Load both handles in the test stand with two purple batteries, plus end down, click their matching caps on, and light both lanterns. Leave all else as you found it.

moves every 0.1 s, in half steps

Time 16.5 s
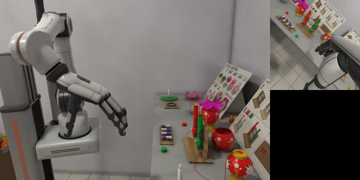C515 R466567394500600500599500515136t521485675i530648677m506649678r482650673l460647646e416484484

hold
Ri499500500m500497500
Ri497500500m500473498r500485502l500497502
Ri494500500m501438479r501441491l502469509
Ri493500499m502425446r502417458l509424494
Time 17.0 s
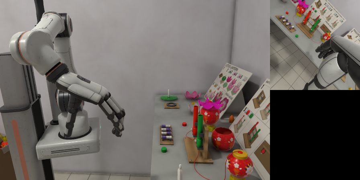C515 R466567394500600500599500515125t521485675i526649677m506613672r482622674l461636651e416484484

Rm503448440r503434425l510416453
Rm502480460r502472437l506450436
Rl501488454
R500500502m500499492r501500493l500502481
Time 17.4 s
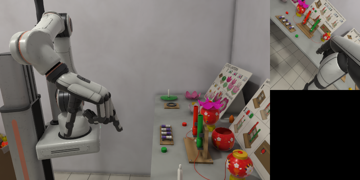C515 R466567394500600500599500515097t521484675i522643678m509562612r485557596l469554592e416484484

Ri500501500m500500494r500500497l501501494
R510492500497502497500t500506501i500496500l501501496
R527480498493504494500t500511501i500490500
R550474498488508491500t500514501i500488500
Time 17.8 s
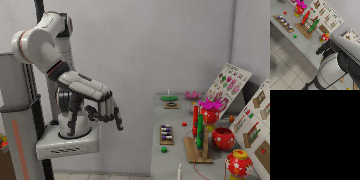C515 R468565394502600498599498514087t522491676i522637678m509562606r486557593l470555585e416484485

R573472497485512486500t500513500i500489500
R595470501486516482500t500512500i500488500
R606470503489518477500t500512500i500489500
R613470509490520473500t500512500i500489500
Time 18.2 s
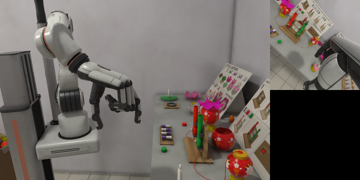C515 R488559393513598489599487503062t522508677i522621678m509562606r486557593l470555585e415483490

R612470513493522471500t500511500i500489500
R615468520497524468500t500510500i500488500
R614470524502526467500t500510500i500488500
R610474531508528467500t500510500i500488500
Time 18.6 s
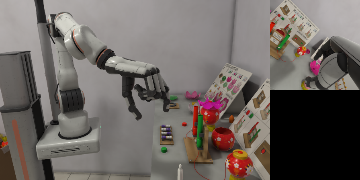C515 R514552396529594484594468486041t522522677i522606678m509562606r486557593l470555585e413483494

R610474539512532466500t500510500i500488500
R606480547518534467500t500510500i500487500
R602486556525538467500t500510500i500488500
R591500564528540470500t500511500i500494500
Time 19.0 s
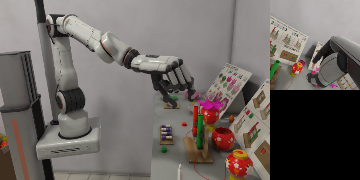C515 R538548405546588488577453457020t522534677i522590679m509562606r486557593l470555585e411484495

R577512570533542473500t500511500i500496500
R555522569534540479500t500503499i500494498m500500499
R533528566530536487500t501513496i502483495m500500496r500501497l500501497
R522528563529532493500t500503500i500501500m500501500r500500501l501500500
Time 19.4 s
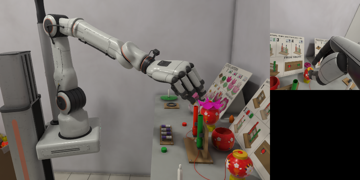C515 R551553418556583494555457429008t522543676i522583677m509562605r486557593l470555585e410484493

R514542569530532497500t500506499i500497499m500500499r500501500l501500499
R502566583535538500500t499493502i499509502m500500501r500500501l500500501
R489576588533540506500t499497501m500499501r500500501
R476580589530536512500t499498501l500500501
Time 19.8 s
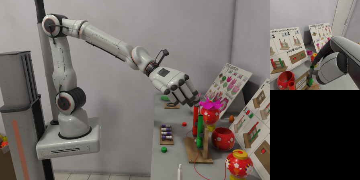C515 R553563435557582498531476408004t522546676i523582677m509562604r486557593l470556584e410484492

R465578584525532514500m500500501
R457578582520530519500
R452578579517528523500
R449576574514526526500
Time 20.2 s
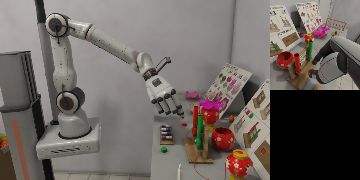C515 R543583455546589498505496400006t521546676i523586678m509562606r486557594l469556585e415483490

R449572566510524527500
R454566555506518526500
R468556537505512522500
R481544520504508517500
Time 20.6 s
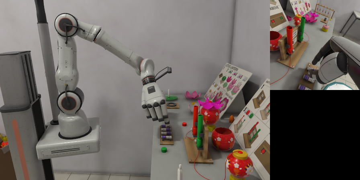C515 R532598468531595496490500401006t521546676i523586678m509562606r486557594l469556585e424484491

R492526508502504511500
hold
R500500500501498502500
hold
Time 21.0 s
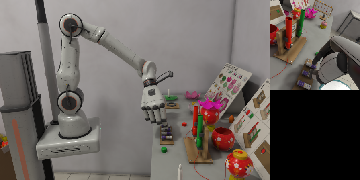C515 R531601469526597497488500401006t521546676i523586678m509562606r486557594l469556585e428484492

hold
hold
hold
R497510487
R496520476
